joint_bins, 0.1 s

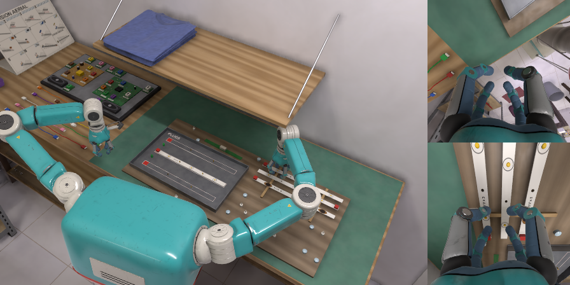R joints 83 65 -63 78 -87 96 88, 556 -362 881, 0 0 -100, -55 84 0, 41, tips 0 -27 123, 27 0 123, 0 27 123, -27 0 123. L joints 113 97 -90 131 -65 88 -35, 335 334 945, -1 0 -100, 0 -100 0, 29, tips 0 21 123, 21 0 123, 0 -21 123, -21 0 123. Torso joints 305. Base. Camera -541 -446 2116, 66 23 -71, 35 -94 3

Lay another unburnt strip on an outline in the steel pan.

127 129 128 118 127 128 116 83 128 128 128 128 128 128 128 128 128 128 128 128 128 128 128 128 128 128 128 58 128 128 128 128 128 128 128 128 128 128 128 128 128 128 128 128
